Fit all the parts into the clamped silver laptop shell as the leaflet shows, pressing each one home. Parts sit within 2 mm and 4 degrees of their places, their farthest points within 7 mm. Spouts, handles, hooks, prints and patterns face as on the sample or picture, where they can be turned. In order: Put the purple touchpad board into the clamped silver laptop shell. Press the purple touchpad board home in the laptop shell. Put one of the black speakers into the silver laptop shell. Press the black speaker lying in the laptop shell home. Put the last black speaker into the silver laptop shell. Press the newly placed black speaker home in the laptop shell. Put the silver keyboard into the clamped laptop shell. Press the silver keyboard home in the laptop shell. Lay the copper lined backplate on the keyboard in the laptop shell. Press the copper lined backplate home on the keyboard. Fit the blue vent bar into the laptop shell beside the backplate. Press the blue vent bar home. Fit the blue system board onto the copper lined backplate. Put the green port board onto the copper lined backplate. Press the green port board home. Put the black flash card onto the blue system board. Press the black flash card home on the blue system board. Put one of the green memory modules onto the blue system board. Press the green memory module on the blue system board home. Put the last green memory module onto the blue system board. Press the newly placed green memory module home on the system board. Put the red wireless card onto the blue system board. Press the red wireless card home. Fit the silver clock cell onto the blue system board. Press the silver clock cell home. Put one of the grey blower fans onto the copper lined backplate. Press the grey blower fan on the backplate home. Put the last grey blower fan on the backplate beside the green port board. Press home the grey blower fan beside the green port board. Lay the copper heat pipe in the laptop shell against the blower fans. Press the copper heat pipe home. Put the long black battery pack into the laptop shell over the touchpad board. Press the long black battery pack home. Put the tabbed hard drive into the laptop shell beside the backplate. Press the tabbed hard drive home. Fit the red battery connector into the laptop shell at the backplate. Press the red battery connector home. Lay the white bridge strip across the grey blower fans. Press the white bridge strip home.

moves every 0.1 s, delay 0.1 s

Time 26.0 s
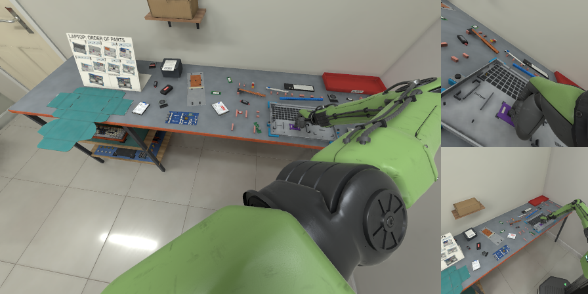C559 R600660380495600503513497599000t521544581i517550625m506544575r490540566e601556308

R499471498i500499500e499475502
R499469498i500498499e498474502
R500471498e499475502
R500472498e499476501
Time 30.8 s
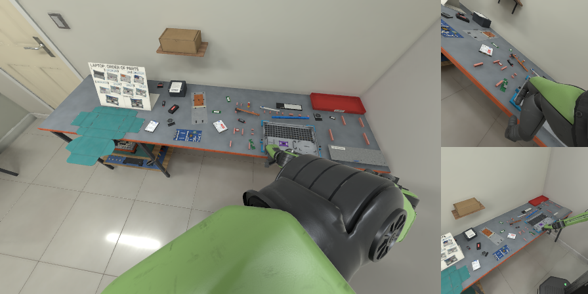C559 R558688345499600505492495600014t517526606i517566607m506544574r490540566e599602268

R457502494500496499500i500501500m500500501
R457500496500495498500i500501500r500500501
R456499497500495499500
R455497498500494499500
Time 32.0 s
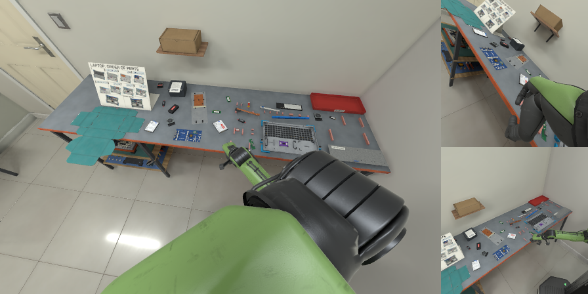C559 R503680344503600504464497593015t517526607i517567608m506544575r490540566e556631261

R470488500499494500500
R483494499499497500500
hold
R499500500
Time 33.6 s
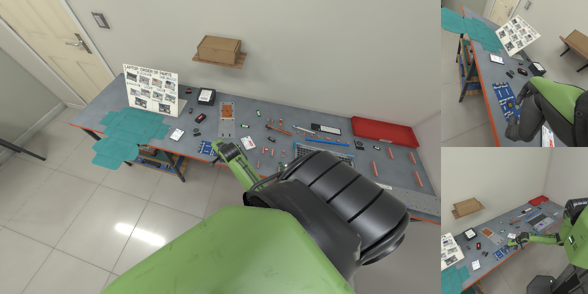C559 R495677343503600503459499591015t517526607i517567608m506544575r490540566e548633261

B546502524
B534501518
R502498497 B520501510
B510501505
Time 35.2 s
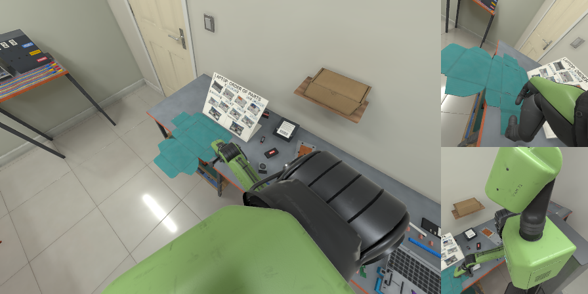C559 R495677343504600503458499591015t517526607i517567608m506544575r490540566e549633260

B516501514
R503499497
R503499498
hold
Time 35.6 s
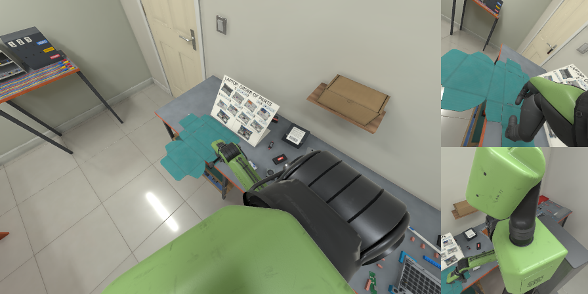C559 R495677344504600503458499591015t517526607i517567608m506544575r490540566e548633261

hold
hold
hold
hold
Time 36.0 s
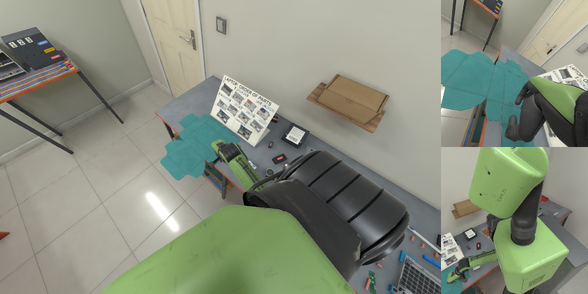C559 R495677344504600503458499591015t517526607i517567608m506544575r490540566e548633261

hold
hold
hold
R508504496501502501500 B500500500
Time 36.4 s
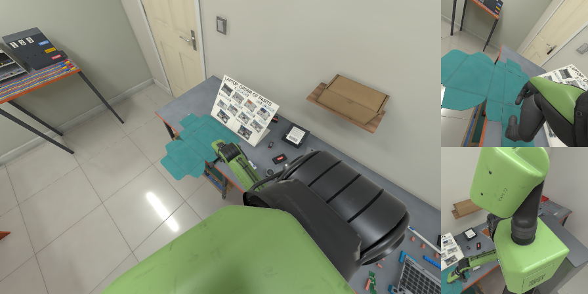C559 R495677344504600503458498591015t517526607i517567608m506544575r490540566e548633261

R519508491502504503500
R534512487503506504500
R543514488504506504500
R549515492505504503500
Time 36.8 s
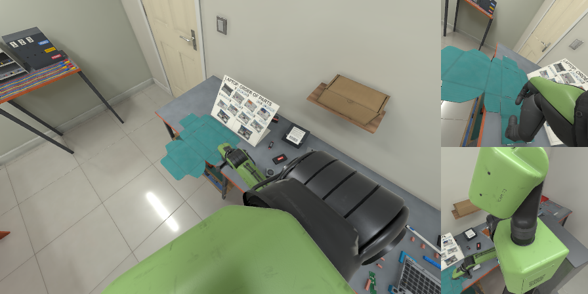C559 R507681340499600507465493593015t517526607i517567608m506544575r490540566e562629256

R550513497505501501500
R550510501505499500500
R550507504505497500500
R550504507505495499500
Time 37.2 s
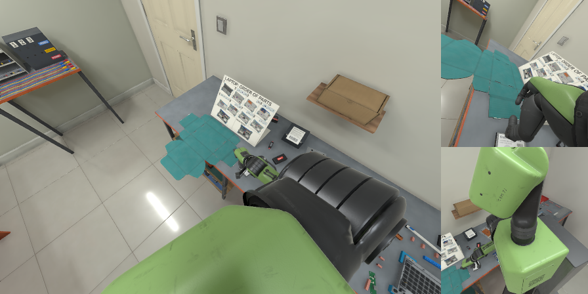C559 R527685340498599514464486592015t517526607i517567608m506544575r490540566e583618257

R549501509504493498500
R548498512503492497500
R547496515503491497500
R545492518502490497500
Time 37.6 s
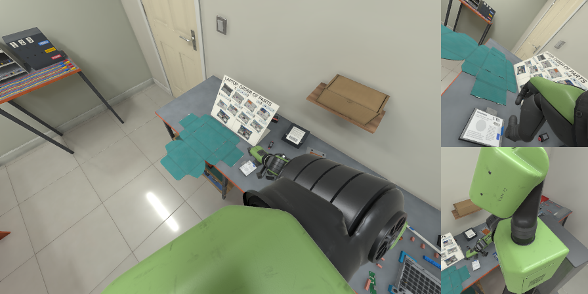C559 R545685344499598518455483588015t517526607i517567608m506544575r490540566e595606263

R544488520502489497500
R541484522501488496500
R538481524500488496500
R534477527500487496500
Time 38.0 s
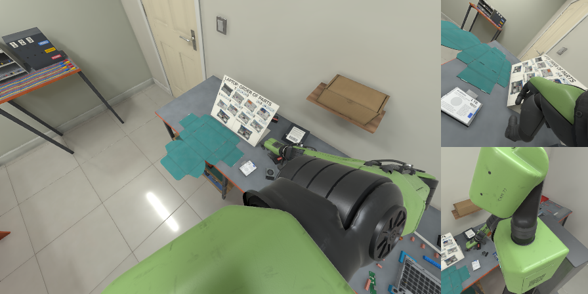C559 R564679353500598520439484578015t517526607i517567608m506544575r490540566e606585280

R531473529499487496500
R527470531499486495500
R523467532499486495500
R517464534498486494500
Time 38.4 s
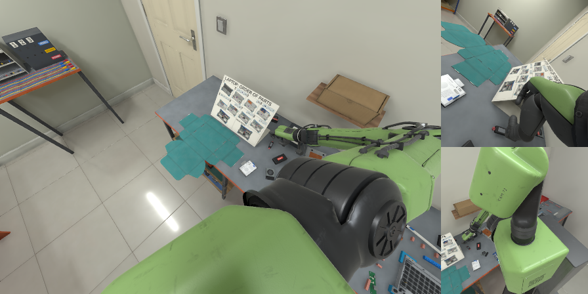C559 R576667366502598519424489564015t517526607i517567608m506544575r490540566e606568296

R512462534497487494500
R507466529498489495500
R503474522498491496500
R501486511
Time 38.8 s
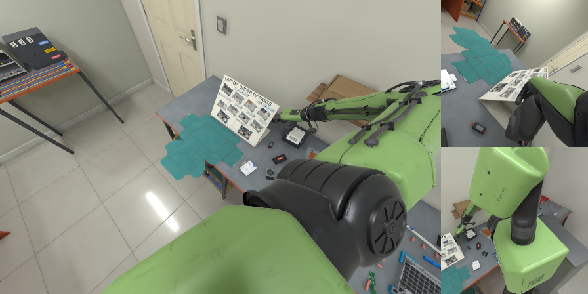C559 R579655377506598517415496553015t517526607i517567608m506544575r490540566e602557307

R500495504
hold
hold
hold
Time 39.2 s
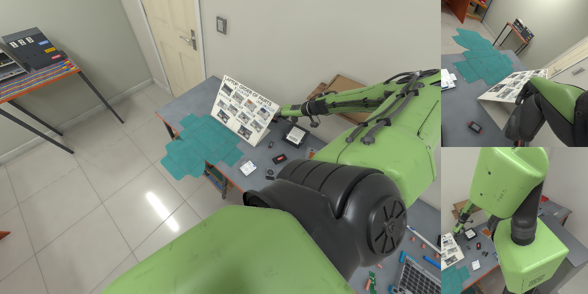C559 R579652379507598516414498550015t517526607i517567608m506544575r490540566e600553311

R499503500
R500507500e500508499
R500514500e500514499
R500519500e500520500
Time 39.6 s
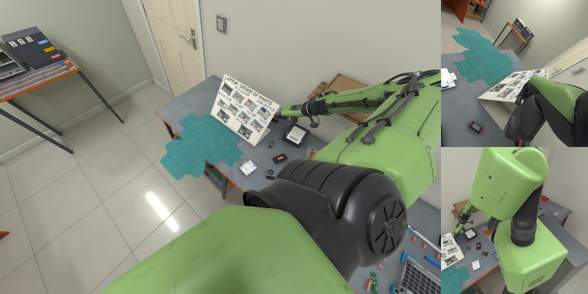C559 R580652379507598516414498550015t517526607i517567608m506544575r490540566e600553311

R500524500e501523499
R500528501e501525498
R500530501e502526498
R499527501e501525499
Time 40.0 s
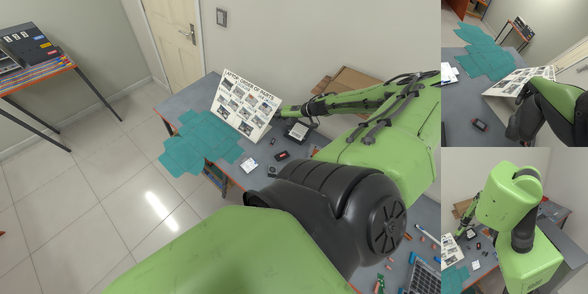C559 R580653378507598517414498551015t517526607i517567608m506544575r490540566e600552310

R499526502e501524499
R500525502e500524500
R500527502e501524499
R500526502e500524499
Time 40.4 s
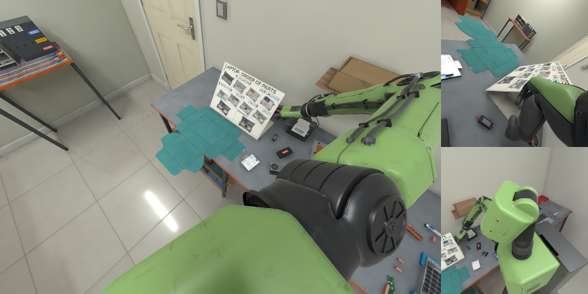C559 R580653378508598517414498551015t517526607i517567608m506544575r490540566e600554310

R499526502e500524500
R500526502e500524499
R500525502e500524500
R500525502e500524500
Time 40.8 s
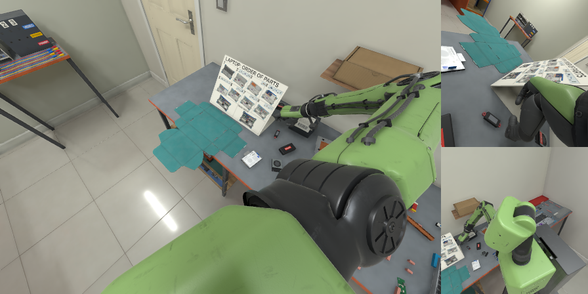C559 R580653378507598517414498551015t517526607i517567608m506544575r490540566e600554310

R499526502e500524499
R499526501e501524499
R500526502e500524499
R500524502e500523500
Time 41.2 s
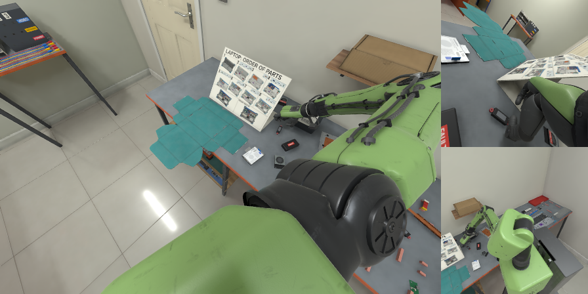C559 R579653378507598517414498551015t517526607i517567608m506544575r490540566e600554310

R500521502e499522501
R500515502e499517501
R500508501e500510501
hold
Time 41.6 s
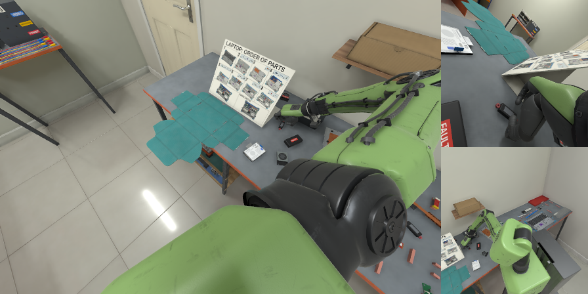C559 R579652379507598516414498550015t517526607i517567608m506544575r490540566e600553311

hold
hold
hold
R499501498500499500500
R499502497
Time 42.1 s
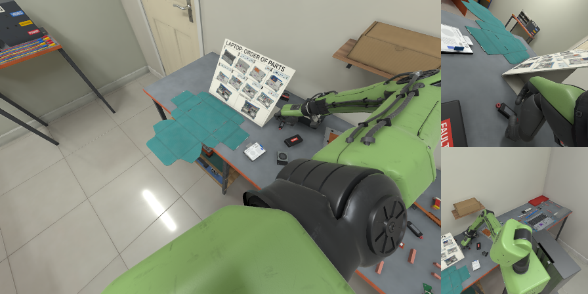C559 R579652379507598516413497550015t517526607i517567608m506544575r490540566e600553311

hold
hold
hold
R500502500
R500507500e500508499
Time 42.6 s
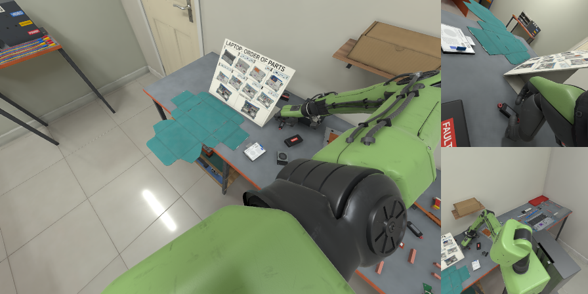C559 R579652378506598516413497550015t517526607i517567608m506544575r490540566e600554310

R500512500e500512499
R500511500e500512499
hold
hold
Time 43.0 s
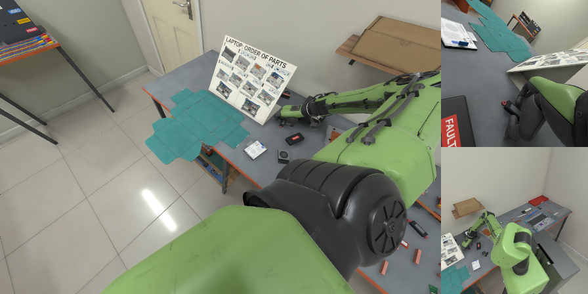C559 R579652378506598516413497550015t517526607i517567608m506544575r490540566e600554310

hold
hold
hold
Rt500505500i500495500
hold
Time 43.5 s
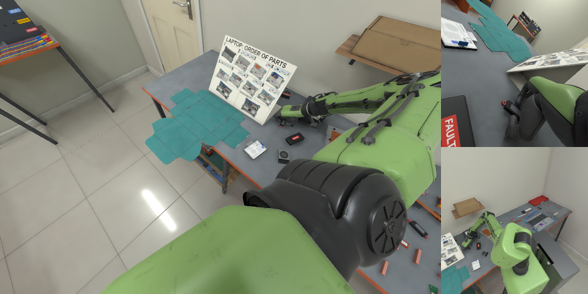C559 R579652378506598516413497550014t517527607i517567608m506544575r490540566e600554310

hold
Ri501495500
Rt500501500i500495500
Ri500497500
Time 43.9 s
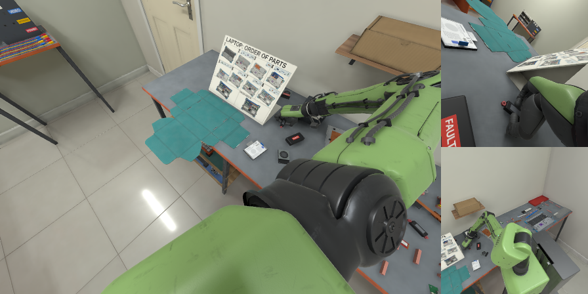C559 R579652378506598516413497550007t517531607i518562608m506544575r490540566e600554310

Rt500500499i500499499m500500499r500500499
Rt501502498i501498498m500500497r500500497
hold
Rt501504498i501496498m500500497r500500497
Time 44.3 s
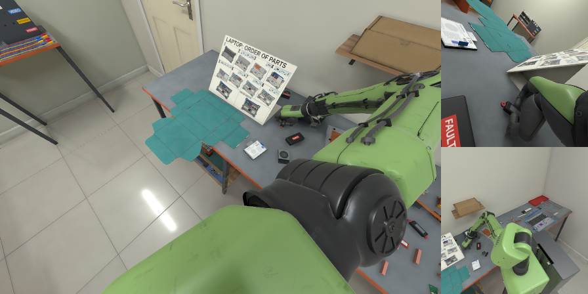C559 R579652378506598516413497550006t518531606i518561608m506544572r490540564e600554310

Rm500500497r500500497
Rt500503499m500500497r500500497
Rm500500497r500500497
Rm500500497r500501497
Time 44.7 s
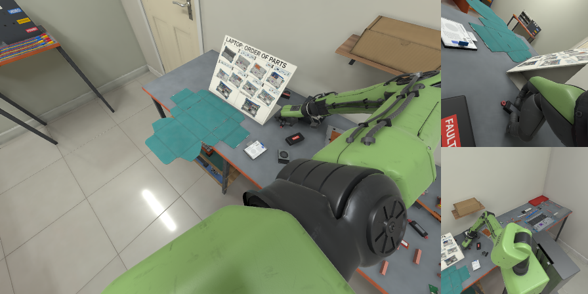C559 R579652378506598516413497550006t518531606i518561608m506544569r490540560e600554310

R500497500e500497500
R500491500m500500497r500501498e500492500
R500485500e500485499
R499479499e500481500
